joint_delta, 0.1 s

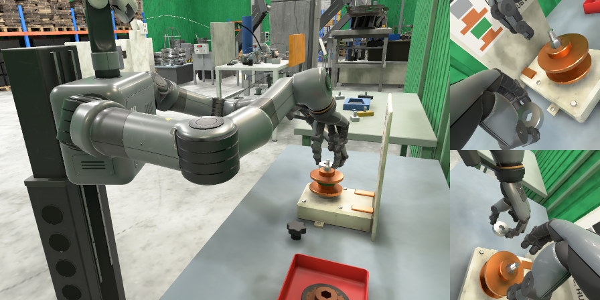R joints 76 48 -63 102 73 -61 26, 617 21 189, 1 1 -100, 69 72 2, 65, tips 17 6 123, 27 87 125, 6 87 125, -13 40 66. L joints 46 49 -36 97 66 -67 3, 653 151 100, -1 -1 -100, -75 66 0, 38, tips 16 -17 124, 26 -72 125, 6 -71 124, -13 -42 57. Torso joints 582. Base. Camera 416 -822 501, -8 94 -34, 100 7 -4

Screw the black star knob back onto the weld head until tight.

R460577533571559508415501t500499500i500500500m500500500r500500501 L518498503510503480518486t505461487i498521494m500519493r500500501 B500500500
